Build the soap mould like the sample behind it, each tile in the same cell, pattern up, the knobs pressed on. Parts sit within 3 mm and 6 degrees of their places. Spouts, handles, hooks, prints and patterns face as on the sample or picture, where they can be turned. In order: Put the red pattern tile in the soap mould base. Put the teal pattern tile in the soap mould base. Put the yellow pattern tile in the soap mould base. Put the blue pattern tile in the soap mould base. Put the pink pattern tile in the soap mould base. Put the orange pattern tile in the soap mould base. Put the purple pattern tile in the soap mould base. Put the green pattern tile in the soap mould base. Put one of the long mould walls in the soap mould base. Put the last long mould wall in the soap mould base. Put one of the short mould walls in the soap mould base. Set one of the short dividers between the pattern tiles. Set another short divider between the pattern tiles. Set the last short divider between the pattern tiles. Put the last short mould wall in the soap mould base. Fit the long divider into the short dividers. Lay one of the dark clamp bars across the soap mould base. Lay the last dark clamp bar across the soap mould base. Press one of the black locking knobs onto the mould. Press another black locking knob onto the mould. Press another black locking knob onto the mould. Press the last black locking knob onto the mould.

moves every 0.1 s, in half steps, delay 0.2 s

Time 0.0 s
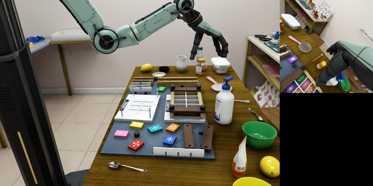C525 R571579507500600500598500519115t519487648i527625649m505626650r484626645e461549484

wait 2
Ri501500500m501500500r500488501
Ri502500500m502500500r500451492
Ri503500500m502500500r502429465
Rm502500500r503438437
Rr503470443
hold
Rr500500491
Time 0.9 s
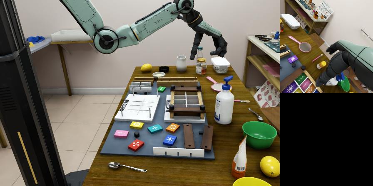C525 R570579507500600500598500519115t519487647i530625649m508626650r486549599e461549484

Ri500499500r500500498
R487502509500504500500t500504501i500494501m500496500
R468506520500508500500t500507501i500491501m500493500
R445510535500512500500t500510501i500489500m500490500
R429510547500518500500t500510500i500489500m500489500
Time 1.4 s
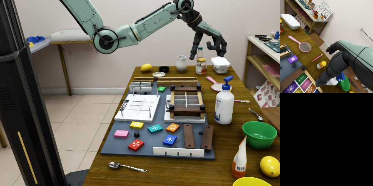C525 R569579508500600500599500517114t520489648i530621650m508624650r486548580e458550485

R419512555500520500500t500510500i501489500m500489500
R416514556500520500500t500511500i501490500m500489500
R417516554499520502500t500511500i500489500m500489500
R419516555499520502500t500512500i500496500m500489500
R419514555499520502500t500504500i500495500m500495500
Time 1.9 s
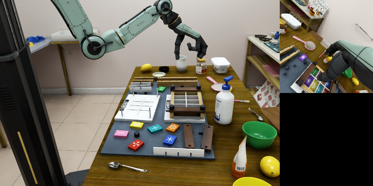C525 R546583523501600500600499497078t520507649i531602650m508605650r486548580e441556488

R417514554499520502500t500503500i500497500m500495500
R422514551499520502500t500499500i500499500m500499500
R429512549501518502500t500510499i499496499m500495499r500500498
R444510539501514502500t500501500i500499500m500499500r501500500
R460508526499508502500t500503500i500498500m500498500r501500500
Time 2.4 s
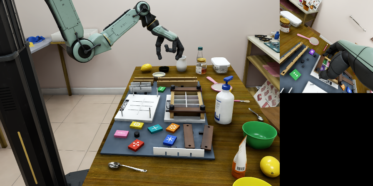C525 R524586537501600500598499478065t520514649i531597650m508598650r486548580e430559489

R477506515499504502500t500498500i500501500m500501500r500500501
R492502506
Ri500501500
R502500501
hold
